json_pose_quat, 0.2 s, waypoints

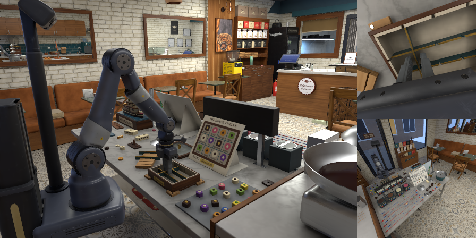R 405 79 31, 0 0 -100, 21 -98 0, 20. Base. Camera 19 -913 561, 40 88 -26, 91 -42 -3
{"arm": {"position": [0.405, 0.079, 0.031], "rotation": [0.000, -0.995, -0.105, 0.000], "gripper": 0.020}, "base": [0.000, 0.000, 0.000]}

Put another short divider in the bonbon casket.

{"arm": {"position": [0.406, 0.079, 0.034], "rotation": [0.001, -0.995, -0.105, -0.001]}}
